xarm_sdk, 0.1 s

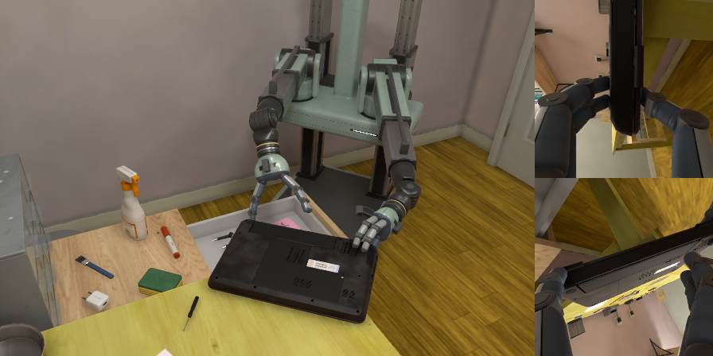R 808 128 288, 55 47 -69, -29 88 37, 126, tips 0 -75 146, 12 74 146, -12 74 147. L 813 347 256, 97 -19 -12, -12 2 -99, 25, tips 0 21 145, 12 -21 146, -12 -21 146. Camera 1652 529 1000, -74 -38 -55, -46 89 1
right.set_servo_cartesian([807.7, 128.1, 287.8, 151.8, 38.2, 180.0])
right.set_gripper_position(850)
right.move_thumb(0.0, -75.0, 145.6)
right.move_index(11.5, 73.7, 146.4)
right.move_middle(-11.5, 73.8, 146.6)
left.set_servo_cartesian([812.8, 347.1, 256.2, -96.9, -0.2, -100.9])
left.set_gripper_position(166)
left.move_thumb(0.0, 21.0, 144.9)
left.move_index(11.5, -20.7, 145.8)
left.move_middle(-11.5, -20.7, 145.9)

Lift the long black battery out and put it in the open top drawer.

right.set_servo_cartesian([805.8, 127.4, 303.6, 151.7, 38.2, 180.0])
right.move_thumb(0.0, -74.7, 145.7)
right.move_index(11.5, 74.1, 146.3)
right.move_middle(-11.5, 74.2, 146.1)
left.set_servo_cartesian([813.0, 346.4, 257.7, -97.1, -0.2, -101.0])
left.set_gripper_position(130)
left.move_thumb(0.0, 21.6, 145.0)
left.move_index(11.5, -21.2, 145.8)
left.move_middle(-11.5, -21.2, 145.9)
